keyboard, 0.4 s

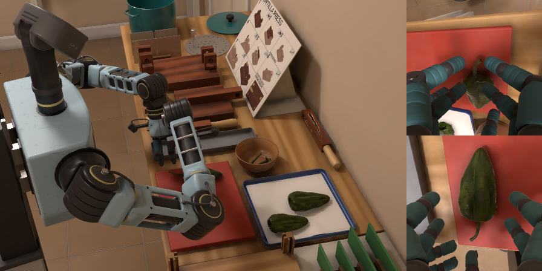R -56 1107 1307, 15 96 25, 12 23 -96, 77, tips 19 -47 131, 19 47 131, -19 47 131, -19 -47 131. L -135 1106 1318, 14 95 -26, -7 28 96, 20, tips 19 19 130, 19 -18 130, -19 -17 130, -19 17 130. Base. Camera 1201, -2 61 79, 100 3 0

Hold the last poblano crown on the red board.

R> d6 f37 w7 k4 e2 x1 index 0 -1 0 L> d4 f35 s9 e1 z5 thumb 0 3 2 index 0 -6 2 middle 0 -6 2 ring 0 6 2
